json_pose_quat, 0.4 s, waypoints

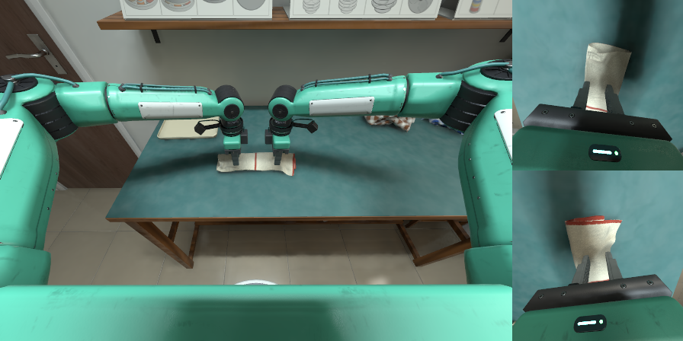R 574 -74 824, 1 0 -100, -100 -2 -1, 30. L 571 69 825, 1 -1 -100, 100 3 1, 30. Base. Head 0 50. Camera 133 0 1285, 64 0 -77, 0 -100 0
{"right": {"position": [0.574, -0.074, 0.824], "rotation": [0.003, -0.714, 0.700, -0.004], "gripper": 0.030}, "left": {"position": [0.571, 0.069, 0.825], "rotation": [0.007, 0.695, 0.719, -0.001], "gripper": 0.030}, "base": [0.000, 0.000, 0.000], "head": [-0.002, 0.874]}

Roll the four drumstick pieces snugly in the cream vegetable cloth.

{"right": {"position": [0.557, -0.073, 0.808], "rotation": [0.002, -0.714, 0.700, -0.003]}, "left": {"position": [0.555, 0.069, 0.809], "rotation": [0.006, 0.695, 0.719, -0.003]}, "head": [-0.002, 0.871]}
